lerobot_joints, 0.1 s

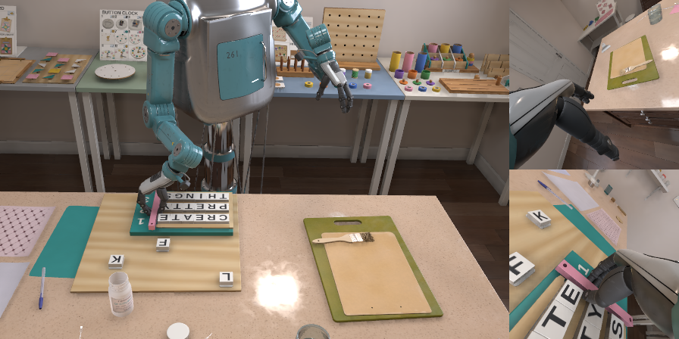R joints -7 4 17 103 -30 -110 107, 224 -436 48, 0 0 -100, -66 -76 0, 16, tips 15 31 124, 22 61 126, 5 62 125. L joints 24 31 -31 141 20 -111 46, 368 180 290, 0 0 -100, -100 0 0, 96, tips 15 12 123, 21 -106 124, 4 -106 125. Torso joints 552. Base. Camera 1262 -1027 960, -60 59 -54, 67 74 5
{"right_j1.pos": -7.0, "right_j2.pos": 3.7, "right_j3.pos": 16.9, "right_j4.pos": 102.5, "right_j5.pos": -29.5, "right_j6.pos": -109.8, "right_j7.pos": 107.1, "right_grip.pos": 17, "right_thumb_x.pos": 15.4, "right_thumb_y.pos": 30.7, "right_thumb_z.pos": 124.4, "right_index_x.pos": 21.9, "right_index_y.pos": 61.2, "right_index_z.pos": 126.0, "right_middle_x.pos": 4.6, "right_middle_y.pos": 62.1, "right_middle_z.pos": 125.4, "left_j1.pos": 24.3, "left_j2.pos": 30.9, "left_j3.pos": -30.5, "left_j4.pos": 140.6, "left_j5.pos": 19.5, "left_j6.pos": -111.0, "left_j7.pos": 46.2, "left_grip.pos": 100, "left_thumb_x.pos": 15.2, "left_thumb_y.pos": 12.0, "left_thumb_z.pos": 123.1, "left_index_x.pos": 21.2, "left_index_y.pos": -105.7, "left_index_z.pos": 124.2, "left_middle_x.pos": 4.1, "left_middle_y.pos": -106.2, "left_middle_z.pos": 125.3, "t1.pos": 551.7, "forward.pos": 0.0, "left.pos": 0.0, "turn_left.pos": 0.0}

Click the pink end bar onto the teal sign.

{"right_j1.pos": -6.9, "right_j2.pos": 3.7, "right_j3.pos": 16.9, "right_j4.pos": 102.6, "right_j5.pos": -29.6, "right_j6.pos": -109.9, "right_j7.pos": 107.0, "right_grip.pos": 21, "right_thumb_x.pos": 15.4, "right_thumb_y.pos": 28.1, "right_thumb_z.pos": 124.4, "right_index_x.pos": 21.9, "right_index_y.pos": 63.2, "right_index_z.pos": 126.0, "right_middle_x.pos": 4.6, "right_middle_y.pos": 64.5, "right_middle_z.pos": 125.4, "left_j1.pos": 24.3, "left_j2.pos": 30.9, "left_j3.pos": -30.5, "left_j4.pos": 140.6, "left_j5.pos": 19.5, "left_j6.pos": -111.0, "left_j7.pos": 46.2, "left_grip.pos": 100, "left_thumb_x.pos": 15.2, "left_thumb_y.pos": 12.0, "left_thumb_z.pos": 123.1, "left_index_x.pos": 21.2, "left_index_y.pos": -105.7, "left_index_z.pos": 124.2, "left_middle_x.pos": 4.1, "left_middle_y.pos": -106.2, "left_middle_z.pos": 125.3, "t1.pos": 551.7, "forward.pos": -0.1, "left.pos": -0.1, "turn_left.pos": 0.0}
